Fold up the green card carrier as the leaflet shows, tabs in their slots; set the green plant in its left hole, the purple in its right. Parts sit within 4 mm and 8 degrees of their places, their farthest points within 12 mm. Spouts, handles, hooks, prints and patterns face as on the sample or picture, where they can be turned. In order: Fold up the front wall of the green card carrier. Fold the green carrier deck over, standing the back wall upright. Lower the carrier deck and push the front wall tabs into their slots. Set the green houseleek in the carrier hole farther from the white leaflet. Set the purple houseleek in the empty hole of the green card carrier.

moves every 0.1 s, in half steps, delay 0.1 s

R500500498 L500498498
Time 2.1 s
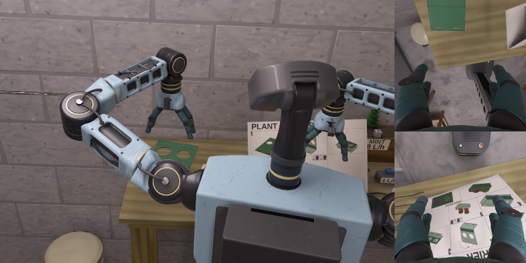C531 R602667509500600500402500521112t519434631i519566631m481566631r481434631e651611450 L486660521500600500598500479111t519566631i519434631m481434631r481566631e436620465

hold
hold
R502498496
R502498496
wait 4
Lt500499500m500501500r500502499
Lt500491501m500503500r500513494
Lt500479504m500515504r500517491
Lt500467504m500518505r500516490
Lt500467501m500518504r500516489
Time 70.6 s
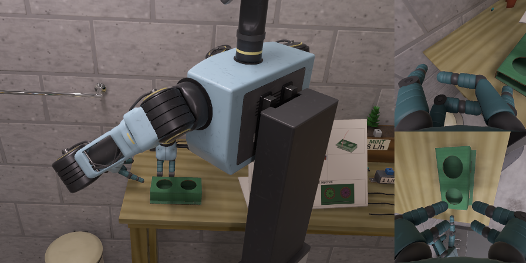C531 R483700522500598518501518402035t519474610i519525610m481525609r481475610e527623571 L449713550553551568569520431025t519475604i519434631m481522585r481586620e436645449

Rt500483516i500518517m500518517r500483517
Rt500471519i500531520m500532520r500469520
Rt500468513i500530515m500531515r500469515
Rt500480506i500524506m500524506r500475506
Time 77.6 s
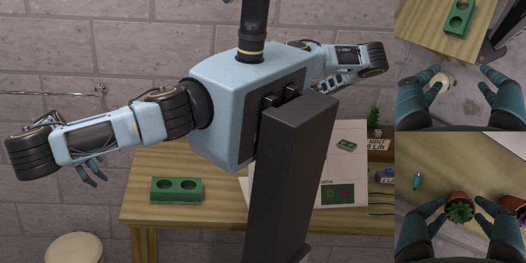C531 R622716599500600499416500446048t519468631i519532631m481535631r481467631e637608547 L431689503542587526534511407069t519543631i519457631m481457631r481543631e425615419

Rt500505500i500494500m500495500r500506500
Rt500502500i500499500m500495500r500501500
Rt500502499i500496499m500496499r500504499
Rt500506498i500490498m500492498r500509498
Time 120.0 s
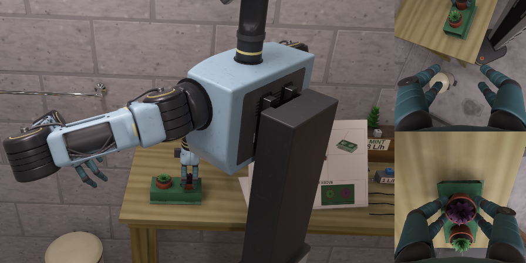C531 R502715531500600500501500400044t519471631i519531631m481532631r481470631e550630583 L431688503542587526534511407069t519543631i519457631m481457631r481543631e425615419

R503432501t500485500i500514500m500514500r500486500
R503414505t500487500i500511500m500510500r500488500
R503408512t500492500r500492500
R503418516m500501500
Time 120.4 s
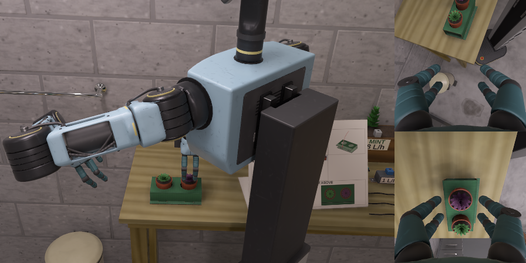C531 R502703531500600500501500400068t519458631i519542632m481542631r481458631e551625585 L431689503542587526534511407069t519543631i519457631m481457631r481543631e425614419

R503438516
R503464512
R501482506502498499500
hold
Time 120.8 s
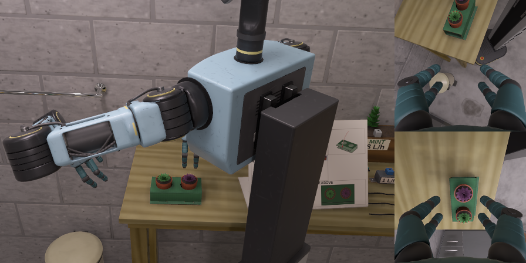C531 R502693534500600500501500400070t519457631i519543631m481543631r481457631e553619588 L431688503542587526534511407069t519543631i519457631m481457631r481543631e425615419

R502500499
R502500499500500500500
hold
hold
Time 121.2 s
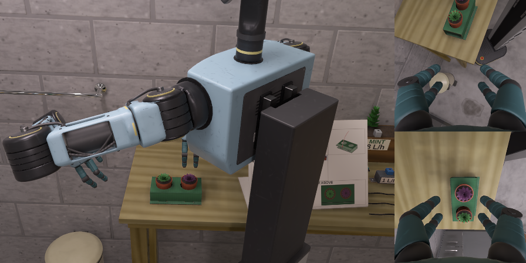C531 R502693534500600500502500400070t519457631i519543631m481543631r481457631e553619588 L431688503542587526534511407069t519543631i519457631m481457631r481543631e425614419

hold
hold
hold
hold
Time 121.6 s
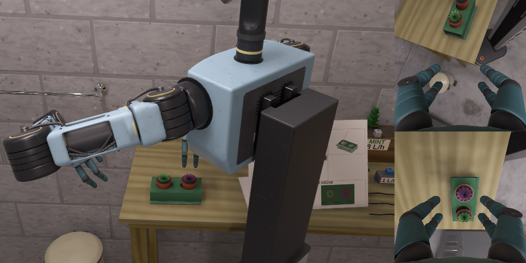C531 R502693534500600500502500400070t519457631i519543631m481543631r481457631e553619588 L431688503542587526534511407069t519543631i519457631m481457631r481543631e425614419

hold
hold
hold
hold
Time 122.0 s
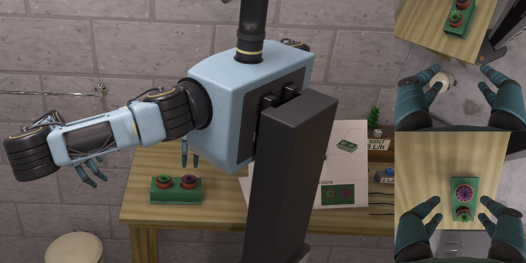C531 R502693534500600500502500400070t519457631i519543631m481543631r481457631e553619588 L431688503542587526534511407069t519543631i519457631m481457631r481543631e425614419

done
